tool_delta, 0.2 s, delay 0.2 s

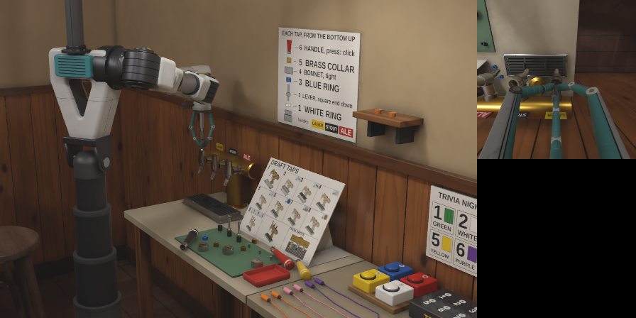R -154 623 2634, 0 100 -2, -5 2 100, 3, tips 0 -10 199, 6 3 200, -6 3 199. Base. Camera 882, 0 25 97, 100 0 0

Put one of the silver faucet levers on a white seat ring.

R500499504500500500497t500508497i489494495m511493495 B500500500
